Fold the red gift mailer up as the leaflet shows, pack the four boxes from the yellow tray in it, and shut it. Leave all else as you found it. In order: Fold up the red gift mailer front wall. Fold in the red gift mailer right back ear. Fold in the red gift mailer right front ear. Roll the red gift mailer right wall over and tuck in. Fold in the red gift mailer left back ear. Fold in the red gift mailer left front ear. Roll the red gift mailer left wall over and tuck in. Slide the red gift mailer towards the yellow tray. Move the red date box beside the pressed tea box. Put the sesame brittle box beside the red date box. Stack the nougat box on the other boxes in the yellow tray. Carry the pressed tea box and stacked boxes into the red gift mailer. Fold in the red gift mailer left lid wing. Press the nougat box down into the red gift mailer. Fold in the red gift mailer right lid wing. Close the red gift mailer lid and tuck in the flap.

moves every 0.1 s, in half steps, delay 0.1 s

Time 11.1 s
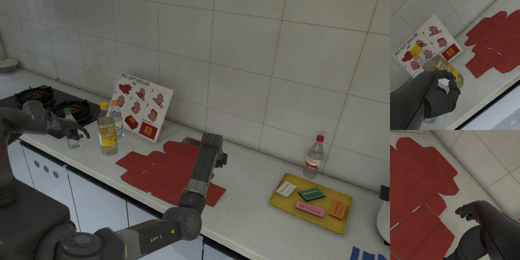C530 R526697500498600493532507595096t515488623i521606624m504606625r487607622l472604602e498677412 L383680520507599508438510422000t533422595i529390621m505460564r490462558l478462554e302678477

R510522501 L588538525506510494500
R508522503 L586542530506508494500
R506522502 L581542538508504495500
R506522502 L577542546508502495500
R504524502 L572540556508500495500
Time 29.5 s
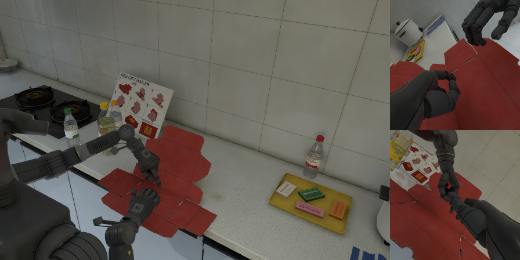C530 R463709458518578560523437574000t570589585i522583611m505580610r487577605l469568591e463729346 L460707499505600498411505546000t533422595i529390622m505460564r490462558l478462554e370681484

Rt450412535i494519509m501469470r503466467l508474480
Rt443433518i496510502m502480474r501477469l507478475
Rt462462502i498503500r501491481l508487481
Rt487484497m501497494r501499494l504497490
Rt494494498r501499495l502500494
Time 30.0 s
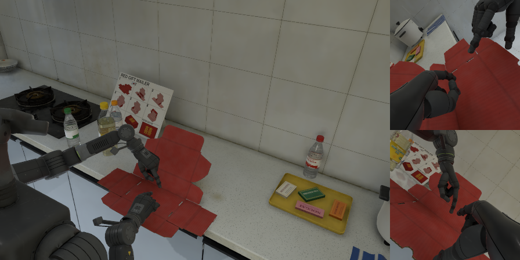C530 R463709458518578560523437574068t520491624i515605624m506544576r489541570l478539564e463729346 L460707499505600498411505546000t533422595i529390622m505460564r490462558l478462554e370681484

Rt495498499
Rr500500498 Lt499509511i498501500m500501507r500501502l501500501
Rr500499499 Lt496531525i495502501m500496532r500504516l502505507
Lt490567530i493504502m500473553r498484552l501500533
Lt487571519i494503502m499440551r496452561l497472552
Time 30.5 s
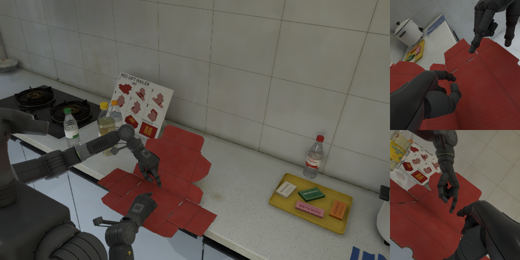C530 R463709458518578560523437574070t515488623i515604624m507543575r490541566l479539559e464729346 L460707499505600498411505546000t532432607i527391622m505462575r490465563l479464556e370681484

Lt487553505i497503502r497429541l491433539
Lt491531496i499501501m499467507r499445512l492438515
Lt495515496m500482499l499465496
Lr501492498l501489495
Ll501493496
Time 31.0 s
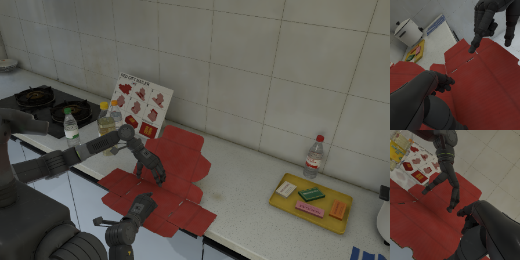C530 R463709458518578560523437574071t515488623i515604624m507543575r490540566l479539559e464729346 L460707499505600498411505546096t516509624i521394624m504400626r487396623l471402606e370681484

hold
Lr500499500
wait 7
R495508490488512501500 L504534498493502508500t500492501i500505501m500503500r500502500l500502501
R492518479480520504500 L508568497491504513500t500491501i500508501m500506500r500505500l500504502
R491530483 L504564494493504512500t500493501i500507500l500504502
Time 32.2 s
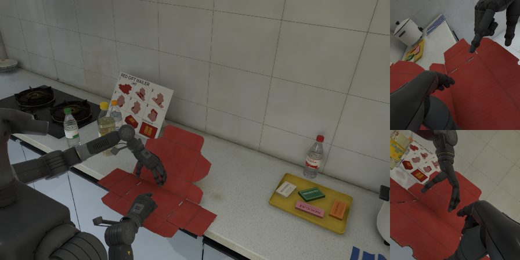C530 R462710457520581555528441576071t515488623i515604624m507543575r490540566l479539559e458730348 L461712498501600495412503546096t515508624i521398625m504395625r488394622l473399604e374682482

R495538492500500498500e495494462 L500538496i500504500m500506500r500504500
R498538500512492495500e514486445 L498522498i500501500m500505500r500505500
R501530508519486493500e520484449 L498520498
R509512517517486493500e524490476 L498518500
R514492523512490497500e528496502 L496518502m500502501
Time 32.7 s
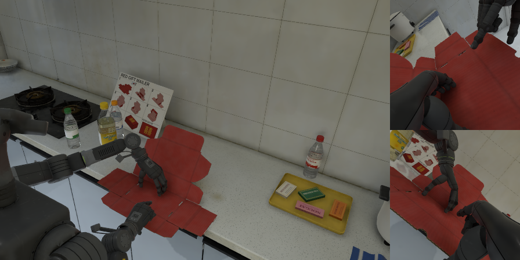C530 R462719457520577560523436574071t515488623i515604624m507543575r490540566l479539559e461728338 L461720498499600494412502548087t515505624i521403625m504402624r488402622l473404606e375683481

R512474521506496498500e527498520 Lm500502502
R507460515e524500530 Lt500497501
R507452515 Lt500497501
R512450521498502502500
R518450529496504502500t499506502 Lt500496501
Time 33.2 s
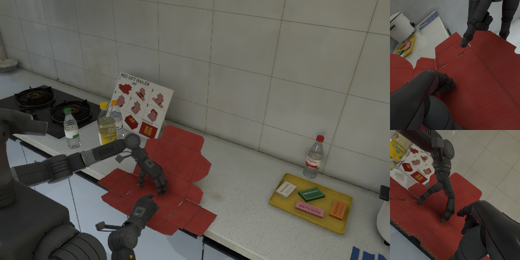C530 R464712461519575564521433572075t515483621i515604624m507543575r490540566l479539559e466728344 L461720498499600494412502548087t515505624i521403625m504403625r488402622l473404606e375683481

R521454538494506502500t500509503 Lm500502501
R525460546490508501500t500511504 Lt500496501
R530468552488510503500t501513504
R534480557483512507500t501513504 L494518502498500504500m502503501
R538490559481514509500t502513504 Lt500496500
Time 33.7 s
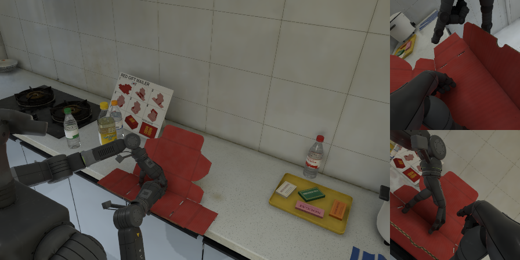C530 R471701471521580555528441576073t514485622i515604624m507543575r490540566l479539559e471726370 L461720498499600494412502547086t515504625i521403625m503402625r488402622l473404606e375683481

R538502559479514508500e509476589
R536512557477512510500t501511503e524468576 Lm502504501
R528522548477508510500t501510503e534466555
R520528534481506509500e524474534 Lt500496501m502505502
R511528519488504505500e509490517
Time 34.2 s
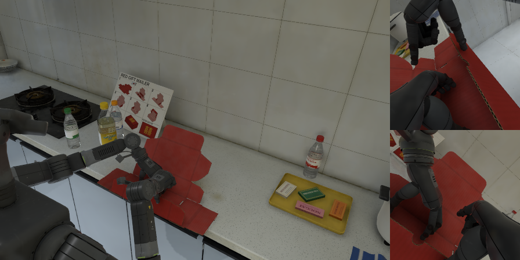C530 R479704482518591538539458582071t515488623i515604624m507543575r490540566l479539559e476720386 L462720498499600494412502547086t516504624i521403625m504402625r488402622l473403606e375683481

R505526508492500503500t502508502
R502524504496500502500t502506501 Lt499495501m501506501
R502526504498500502500t502504501
R502524504498500500500
R502522502t503502500
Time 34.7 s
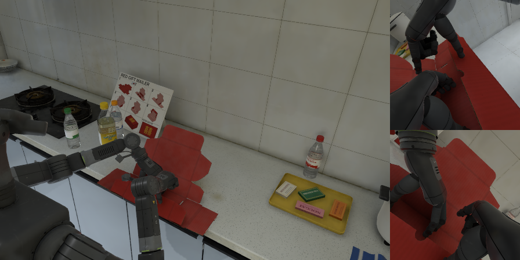C530 R480708484515594531541466584066t514492624i515604624m507543575r490540566l479539559e477719388 L461720498500600494412503547086t515503625i521403625m504402626r488402622l473403606e375683481

Rt503501500
Rt503500499
Rt503499499 Lm502506500
hold
Rt504499500 Lm502506500
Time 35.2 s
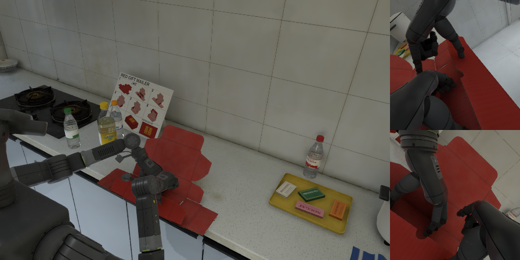C530 R480709484515594529541467585066t515492623i515604624m507543575r490540566l479539559e477719388 L461720498499600494412502547085t515504624i521403625m504403625r488402622l473403606e375683481

hold
Lt500495500m500505501
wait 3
Rt504499500
hold
Lt500494501
hold
Rt504500500
Lt501494502m500504502
Rt505500500 Lm499504502
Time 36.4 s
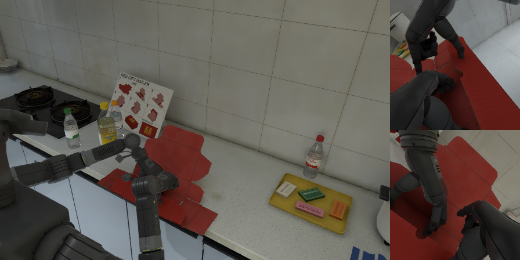C530 R480709484515594529541467585066t515492623i515604624m507543575r490540566l479539559e477719388 L461720498499600494412502547085t514504624i521403625m505404625r488402622l473403606e375683481

hold
Rt505499501
hold
hold
hold
Lt502495500m500503501
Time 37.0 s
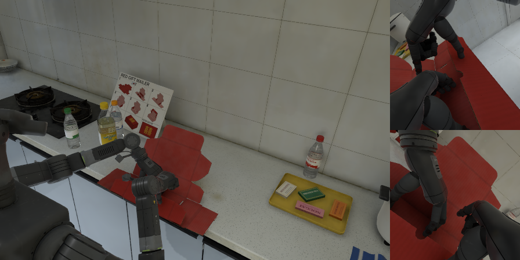C530 R480709484515594530541467585067t516492623i515604624m507543575r490540566l479539559e477719388 L461719498500600494412503548084t514503625i521403625m504404626r488402622l473403606e375683481

hold
hold
Lm499503500
hold
hold
hold
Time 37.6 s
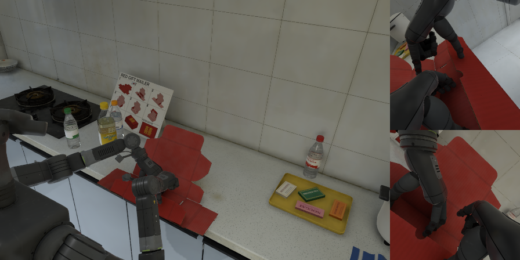C530 R480709484515594529541467585066t516492623i515604624m507543575r490540566l479539559e477719388 L461720498499600494412502548085t515503624i521403625m504403625r488402622l473403606e375683481

Rt504500500
hold
Lm500503501
hold
Lt503495501
hold
R500516504
R500504502504502498500
R496488498508502497500
R491476489515500493500t503500499
R486468479519500491500 Lt502495501
R480472468517500491500t502501500 Lm499502502
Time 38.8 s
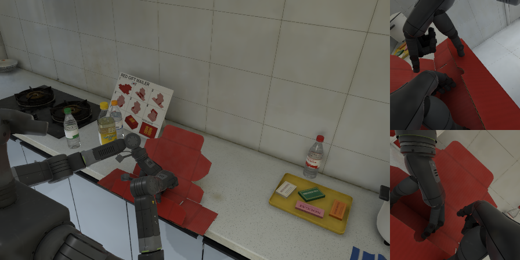C530 R479705483518592535540461583068t518490622i515604624m507543575r490540566l479539559e477720386 L461720498499600494412502548085t515503624i521403625m505404625r488402622l473403606e375683481

R479480462513500493500t500501500
R479488462t503502501 Lt502496501
R478494466t500502500 Lm498502501
R482500473
R486502479t496499501
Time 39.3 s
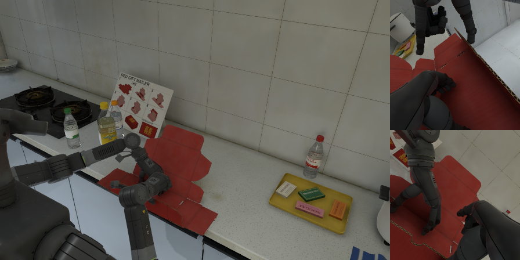C530 R474701474521588542539453579067t520491622i515604624m507543575r490540566l479539559e475723380 L461720498499600493412503548084t515503625i521403625m505404626r488402622l473403606e375683481

R487506481t496497501 Lt502496501
R489508481
R493506487t498498500 Lm498501501
hold
hold
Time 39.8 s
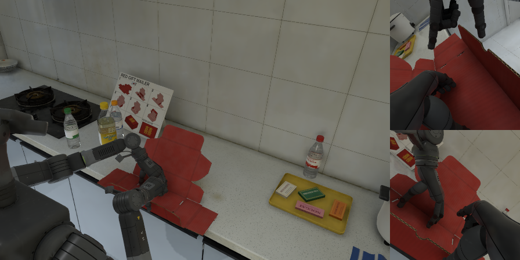C530 R471702470521588542539453579071t515487623i515604624m507543575r490540566l479539559e474724377 L461720498499600493412503548084t515503625i521403625m504404626r488402622l473403606e375683481

hold
Lt502497500
hold
R502502502
Lm499500500
R500502502
R500500502
hold
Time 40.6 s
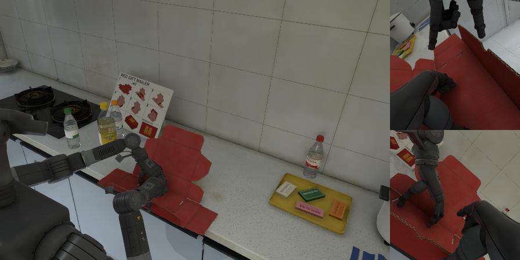C530 R471703470521588542539453579071t515488623i515604624m507543575r490540566l479539559e473724377 L461720498499600494412502548085t515503624i521403625m504403625r488402622l473403606e375683481

R502498502502500500500
R509492515508494499500
R518486531512488497500 Lm498500501
R525488544508490497500e527484508
R528498548500496500500e522482526
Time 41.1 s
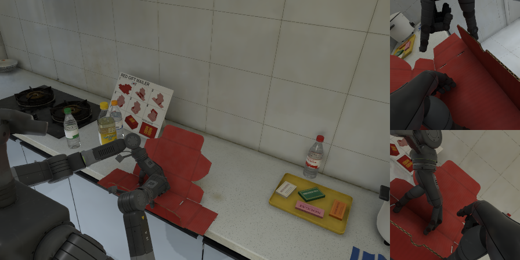C530 R474701475520586547534448579072t515487623i515604624m507543575r490540566l479539559e476723376 L461720498499600494412502548085t515503624i521403625m504403625r488402622l473403606e375683481

R530512550487504507500t500502501e513480547 Lt502497501m499500502
R530524550477508510500
R521526536479506508500t499505501
R513524519487502507500t499506502
R505522508494500504500t499507502 L496520500
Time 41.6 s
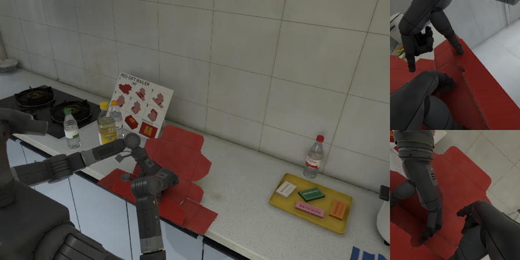C530 R481706485516593534540462584074t515485622i515604624m507543575r490540566l479539559e479718388 L461720498499600493412503548084t515503625i521403625m504403626r488402622l473403606e375683481

R504524506496500502500t499507502
R502526504496500500500 Lt502498501
R502528502t500506502
R502528502498500500500t500506502
Lt503498500m499499500
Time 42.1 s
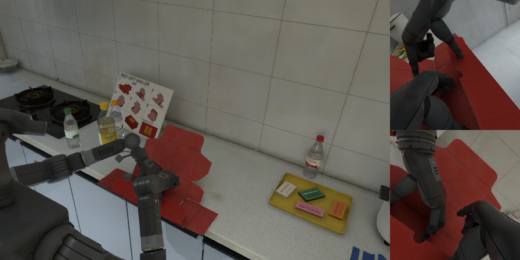C530 R481708486514594531540466585071t514488623i515604624m507543575r490540566l479539559e478718388 L461719498499600494412503548084t514502625i521403625m503403626r488402622l473403606e375683481

Lt502499500i500502500m501500500
Rt501504501 Lt501495501i500504501m501501500
Lt501490501i500505501m501503500
Lt501493501i500502501m500502500
Rt502503501 Lt501494500
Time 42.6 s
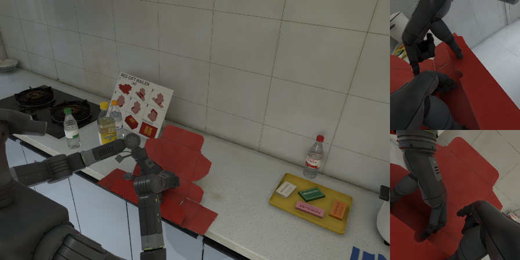C530 R481709486513595529540468586070t514489623i515604624m507543575r490540566l479539559e478718389 L461720498499600494412502548082t514502625i521408626m504403625r488402622l473403606e375683481

Lt501496501i500499500
hold
Lt501497501i500499500m501502501
hold
Lt501494501i500501500
Rt502504500 Lt501491501i500502500m500503501
Lt501490501i500503500
Lt501491501i500501500
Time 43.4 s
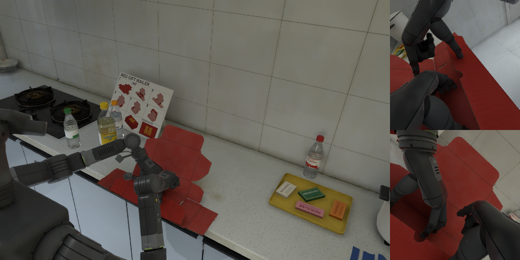C530 R481709486513595529540468586069t515489622i515604624m507543575r490540566l479539559e478718389 L461720498499600494412502547081t514502625i521408626m504403625r488402622l473403606e375683481

Lt501492501
Rt502502501 Lt501494501i500499500m501503501
Lt501495501i500498500
Lt501496501m501502501
Lt501495501
Lt501492501i500501500m500503501
Lt501490501i500503500m500504501
Rt502503500 Lt501489501
hold
Lt501492501i500499500m500504501
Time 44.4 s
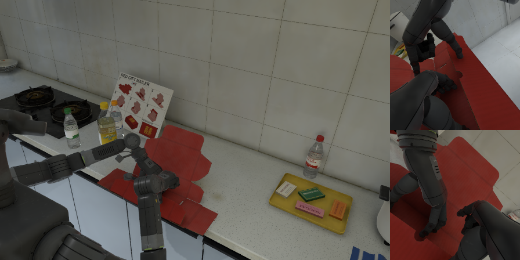C530 R481709485514595529540468586069t515489622i515604624m507543575r490540566l479539559e478718389 L461720498499600494412502547080t514502625i521409626m504403625r488402622l473403606e375683481

Rt503503501 Lt501493501m500503501
Lt501495501i500498500
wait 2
Lt501492501i500501500
Lt501490501m501503500
Li500502500
Lt501491501i500501500
Lt501492501
Lt501494501i500499500m500503501
Lt501495501i500498500
Lt501496501
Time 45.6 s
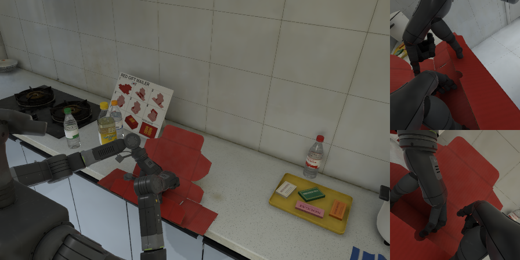C530 R481709485514595529540468586069t515490622i515604624m507543575r490540566l479539559e478718389 L461720498498600494412501548081t514502625i521408626m504403625r488402622l473403606e375683481

hold
Lt501493501
Lt501490501i500502500m500503501
Lt501489501
hold
Lt501491501
R502518504 Lt501492501i500499500
R502506502506500496500 Lt501493501
R500490500510500497500 Lt501494501
R495476490515500493500 Li500499500m501503501
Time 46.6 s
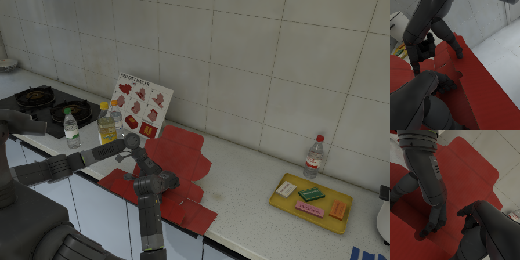C530 R481708485514594530540467585069t516489623i515604624m507543575r490540566l479539559e479718388 L461720498499600494412502548081t514502625i521409626m504403625r488402622l473403606e375683481

R488468479519502491500
R480472468519502491500t500503500
R477480462515500493500
R477486462t499502500 Lt500492501
R478492466504500498500 Li500501500
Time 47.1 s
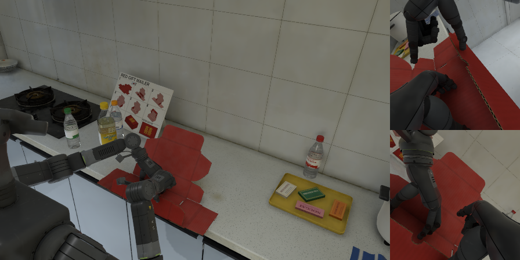C530 R478702480519589541538455580067t517492623i515604624m507543575r490540566l479539559e477721383 L461720498499600494412502548081t515502625i521408626m505403625r488402622l473403606e375683481

R482498471 Lt500491501
R486504475t499499501
R488506479t499497501
R489506481t499496500 Lt500493501
R493506489
